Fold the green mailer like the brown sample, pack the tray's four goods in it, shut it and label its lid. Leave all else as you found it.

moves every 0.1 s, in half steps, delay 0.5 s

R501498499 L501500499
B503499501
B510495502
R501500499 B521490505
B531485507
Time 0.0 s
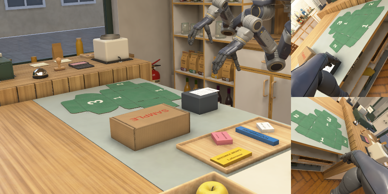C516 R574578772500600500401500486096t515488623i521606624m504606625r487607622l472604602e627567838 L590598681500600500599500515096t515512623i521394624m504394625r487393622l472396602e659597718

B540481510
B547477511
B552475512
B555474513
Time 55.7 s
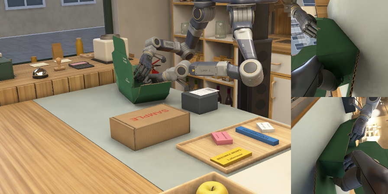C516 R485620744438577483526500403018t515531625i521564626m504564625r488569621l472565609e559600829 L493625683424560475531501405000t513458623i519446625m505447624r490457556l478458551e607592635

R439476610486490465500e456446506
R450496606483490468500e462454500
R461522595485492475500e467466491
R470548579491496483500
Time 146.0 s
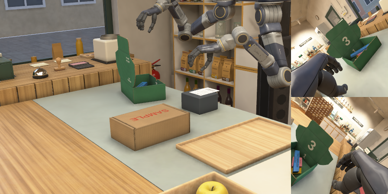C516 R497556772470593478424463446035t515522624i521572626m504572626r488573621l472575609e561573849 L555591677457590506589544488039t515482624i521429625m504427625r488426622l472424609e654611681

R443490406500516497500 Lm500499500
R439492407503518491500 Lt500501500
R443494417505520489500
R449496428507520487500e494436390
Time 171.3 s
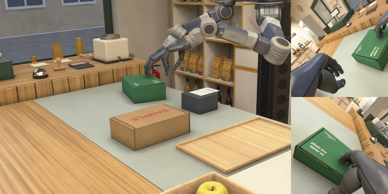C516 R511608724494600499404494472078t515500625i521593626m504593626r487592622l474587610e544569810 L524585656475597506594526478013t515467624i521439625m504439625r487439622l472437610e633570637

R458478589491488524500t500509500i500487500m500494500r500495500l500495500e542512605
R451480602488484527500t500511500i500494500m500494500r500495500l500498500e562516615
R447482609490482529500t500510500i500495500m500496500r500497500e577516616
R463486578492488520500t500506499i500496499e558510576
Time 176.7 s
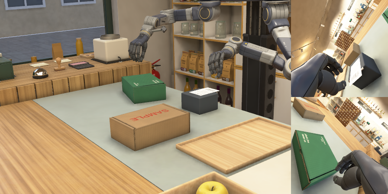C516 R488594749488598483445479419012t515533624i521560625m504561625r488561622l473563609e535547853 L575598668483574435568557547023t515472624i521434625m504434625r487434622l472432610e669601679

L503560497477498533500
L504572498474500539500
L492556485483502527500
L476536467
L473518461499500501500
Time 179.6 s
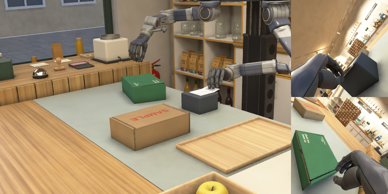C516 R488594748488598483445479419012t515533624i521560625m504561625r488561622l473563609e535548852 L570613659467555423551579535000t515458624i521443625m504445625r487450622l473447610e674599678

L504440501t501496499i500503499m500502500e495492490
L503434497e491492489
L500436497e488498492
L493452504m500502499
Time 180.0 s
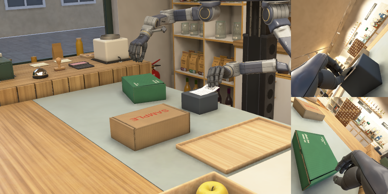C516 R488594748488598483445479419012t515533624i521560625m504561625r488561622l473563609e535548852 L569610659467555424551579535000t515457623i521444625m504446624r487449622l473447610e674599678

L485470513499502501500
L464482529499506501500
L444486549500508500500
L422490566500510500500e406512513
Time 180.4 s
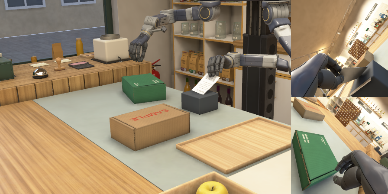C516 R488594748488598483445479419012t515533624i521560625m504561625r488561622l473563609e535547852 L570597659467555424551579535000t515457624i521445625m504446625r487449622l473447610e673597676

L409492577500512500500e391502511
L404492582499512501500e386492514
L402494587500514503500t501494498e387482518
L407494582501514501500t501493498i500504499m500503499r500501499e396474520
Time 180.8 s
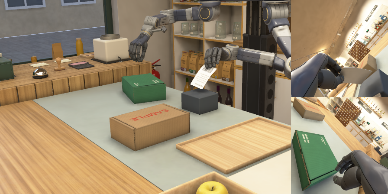C516 R489594748488598483445479419012t515533624i521560625m504561625r488561622l473563609e535548852 L565589662465555424551579534000t515457624i521445625m504446625r487449622l473447610e667599677

L415496576500512500500t501492497i500505498m500503498e407472526
L420498571499512501500e419472528
L423500568499512501500i500506498m501504498l500501500e426472532
L423500565500512500500e430470536
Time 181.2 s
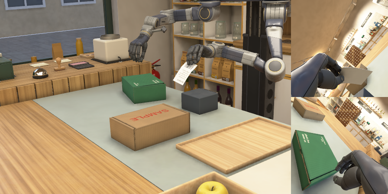C516 R488594748488598483445479419012t515533624i521560625m504561625r488561622l473563609e535548852 L545588678460555427554578530000t515457624i521445625m504446625r487449622l473447610e644600680

L423502565501512501500e433468542
L424504566501512501500e438466546
L424504566499512501500
L423504565499512501500
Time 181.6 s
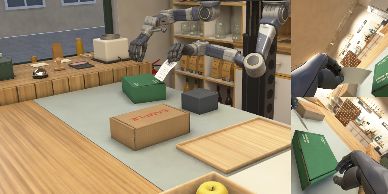C516 R488594748488598483445479419012t515533624i521560625m504561625r488561622l473563609e535547852 L525587695454556431556579525000t515457624i521445625m504446625r487451621l473447610e623594685

L430504560500510500500
L460502537
L489500512
Lt500494498i499504499m500503499
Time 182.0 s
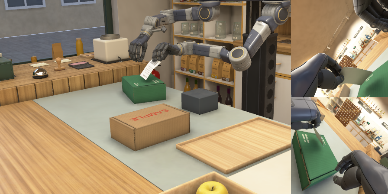C516 R488594748488598483445479419012t515533624i521560625m504561625r488561622l473563609e535547852 L507588709449556435558578521000t515457624i521445625m505446625r487451621l473448610e608587695

Lt500496499i499503499
hold
Lm500502499
R499502499503486497500 L503510500t500495498
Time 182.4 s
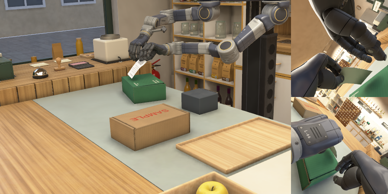C516 R488594749488598483445479419012t515533624i521560625m504561625r488561622l473563609e535547852 L492589721445556438560578517000t515457624i521445625m505446625r487451621l473448610e598581707

R491504492510464495500 L507532498
R487506479513454495500 L511544500
R486508468511456497500 L521542504
R488514451511464497500 L524536506503500497500
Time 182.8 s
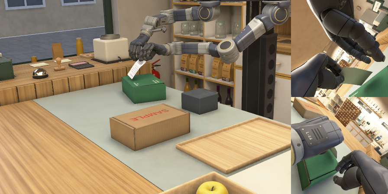C516 R489594748488598483445479419012t515533624i521560625m504561625r488561622l473563609e535547852 L492589721445556438559579517000t515458624i521445625m504447625r487451621l473448610e598581706

R492518432513470498500 L523536505504500490500
R497524412513478498500 L516534501505500480500
R498528394513484498500e456494383 L506534497508500474500e494494500
R503534412511490500500 L500522500506500479500
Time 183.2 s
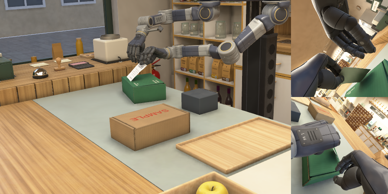C516 R487595747495599487463486408012t515533624i521560625m504561625r488561622l473563609e531548848 L493595721445556438560579517000t515458624i521445625m504446625r487451621l473448610e599583707

R509542459 L500508500502500489500
R511542497
R509530505
R504520501
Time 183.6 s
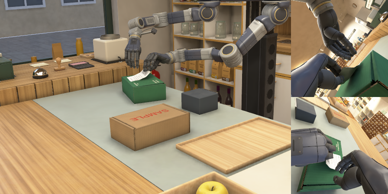C516 R484599732500600495486495401012t515533624i521560625m504561625r488561622l473563609e522550830 L497604722449561440566573519000t515458624i521445625m504446625r487451621l473448610e602586707

R503518500 Lt500494498
R501516501t499500500 Lt499497499i500501500m500501500
R501516501 Lt499500500i500499500m500501500
Lt499501500i500498500m500498500r500498500l500498500
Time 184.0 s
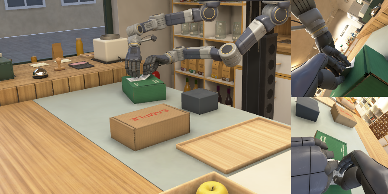C516 R485608721500600501490501400012t515533624i521560625m504561625r488561622l473563609e518552817 L497607722456568441573565521000t515458624i521445625m504447625r487450621l473448610e601585707

Lt499503500i500497500m500497500r500497500l500497500
Lt499504500i500495500m500495500r500495500l500495500
Rm500501501 Li500497500m500496500r500496500l500496500
Rt498501500i500501501 Lt499503499i500499500
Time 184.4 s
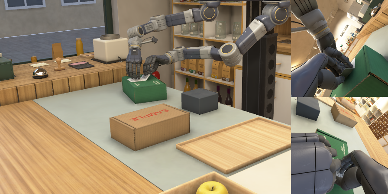C516 R486610721500600500490500401012t516533624i521560625m504560625r488561622l473563609e518553817 L497607722456568441573565521000t516458624i521445625m504447625r487450621l473448610e601585707

hold
hold
hold
Ri500503500m501502501 L507498501
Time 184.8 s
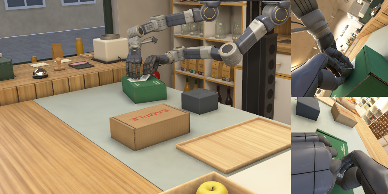C516 R486610721500600500490500401012t516533624i521560625m504560625r488561622l473563609e518553817 L497607722456568441573565521004t516462624i521442625m504444625r487447621l473445610e601585707

Rt498502499 L513496504
Rm500503501 L520492505t498499500
Rt497502499m500503501 L527490509
L534486513t495499500
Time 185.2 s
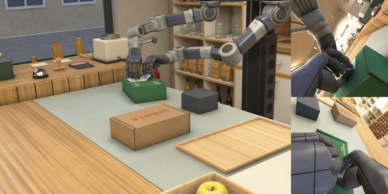C516 R486610721500600500490500401012t516532625i521559625m504560625r488561622l473563609e518553817 L497607722456568441573565521008t516465624i521441625m504441625r487445621l473443610e601585707

Rt497501500m500502501 L537484513t494499499
Rt498504499i500499500m499500500 L531486510t493500499
Rt499508498i500497499m499499500 L519490506t495501499r500498500l500498500
Rt499508498 Lt501502500i500499500m500499500r500495500l500494500
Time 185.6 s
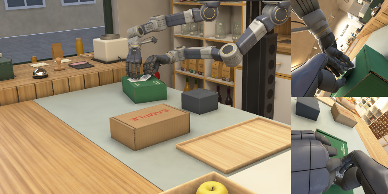C516 R485610721500600500490500401013t516532624i521560625m505559625r488561622l473563609e518553817 L499607722456568441573565521008t518465624i521441625m504441625r487445621l473443610e602586706

Rm500499500 Lt502502501l500495500
Rt500502500 Lr500497501
Rt500499500 L501500501
Rt500497501i500500501m500502501
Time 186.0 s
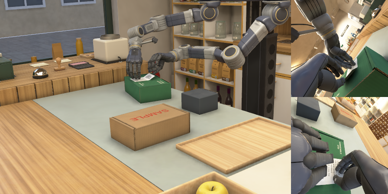C516 R486610721500600500490500400010t517534624i521560625m504560625r488561622l473563609e518554817 L505605724455568441572566521007t514463624i521441625m504441625r487445621l473443610e604588705

Rt500496501 L500502503
Rt500496501i500501501
Rt500496501m500502501
Rt499496501
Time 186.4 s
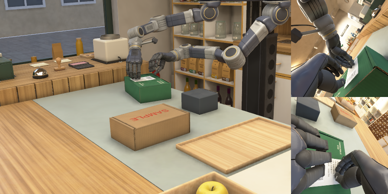C516 R486610720500600499490499400001t516542622i521558624m504557624r488561622l473563609e519554817 L506605724456568441573565521011t515466624i521440625m504440625r487440622l473438610e604588705

Ri500501501m500502501
R499512507t499496501 L507498501
R499498507 L536492517500494500500
R502486507e499484504 L565484530500490500500t500505500i500495500m500495500r500495500l500496500
R509482505t500498501i499502500 L570480525500490500500t500513500i500487500m500487500r500491500l500488500
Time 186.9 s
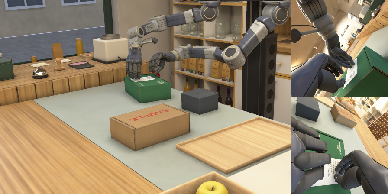C516 R486610720500600499490499401005t516538623i521558624m504558624r488561622l473563609e519554817 L506605725456568441573566521011t515466624i521440625m504440625r487440622l473437610e604588705

R521484506500498500500m500501500 L562474506t500515500i500485500m500485500r500485500
R540492510500496500500i500501500 L555472480r500490500l500490500
R554496515500496500500 L548470452r500493500l500494499e530512457
R570500522500494500500e510492539 L540466425e539510441
R576500524500492500500 L532466413e545510440
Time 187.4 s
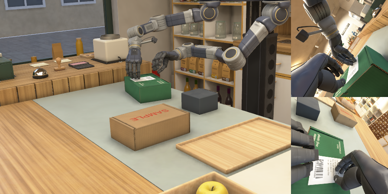C516 R485609721500600500490500401010t515535624i521559625m504560625r488561622l473563609e518553818 L512603728458568440572565523012t515467624i521440625m504440625r487439622l473437610e606590706

R551506515 L521478443
R520514505 L509492481
R504520501
R499518501
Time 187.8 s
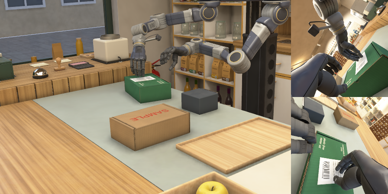C516 R493607724500600500492500400012t515533624i521561625m504561625r488561622l473563609e519551822 L524597725459568439571566525041t514481624i521425625m504425625r487426622l473424610e611594700

R500510500
L501498499
R500494500m500500501
R494480497
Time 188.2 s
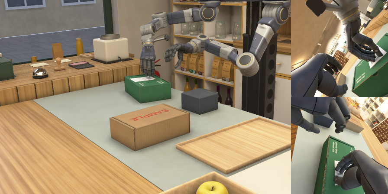C516 R504609727500600500496500400012t515533624i521560625m504561625r488561622l473563609e521551828 L529593712459568439571565525042t514482624i521425625m504425625r487425622l472422609e618595692

R470478488
R446488479
R430494473e486502448
R427498473e485500442
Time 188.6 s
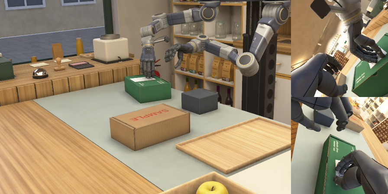C516 R503610727500600499496499400012t515533624i521560625m504561625r488561622l473563609e521552828 L529593713459568439571565525042t514482624i521425625m504425625r487425622l472422609e618595692

R451502482
R483506492
R499514499
R503522500
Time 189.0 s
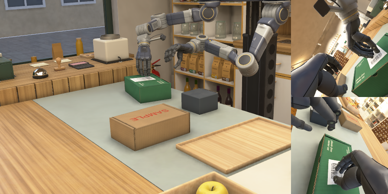C516 R496607725500600500496500400012t515533624i521560625m504561626r488561622l473563609e520552824 L528593713459568439571565525042t514482624i521425625m504425625r487425622l472422609e618595692

R503516500
Rm500501500
hold
hold
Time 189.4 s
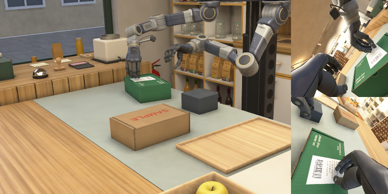C516 R485608720501600500496500400012t515533624i521560625m504561626r488561622l473563609e518552816 L528593712459568439571565525042t514482624i521425625m504425625r487425622l472422609e618595692

hold
hold
hold
L501498496
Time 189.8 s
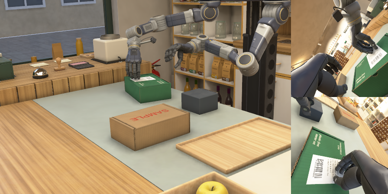C516 R485610720500600499496499400012t515533624i521560625m504560625r488561622l473563609e518554815 L529593713459568439571566525042t514482624i521425625m504425625r487425622l472422609e618595692

Rm500501501
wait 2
R501482501t500499500i499501500m500502501
R503454503t500495500i499505500m500506501r500504500l500504500
R504442504499502501500t500487500i500513500m500513500r500512500l500512500e496468507
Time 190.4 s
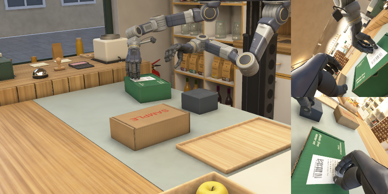C516 R485610720500600500496500400012t515533624i521560625m504560625r488561622l473563609e518554815 L529593712459568439571565525042t514482624i521425625m504425625r487425622l472422609e618595692

R510450510499504501500t500486500i500514500m500513499r500513500l500514500e499468516
R516460524496510502500t500490500r500510500
R524468539496518502500i500504500r500505500
R532474554494528503500m500501500
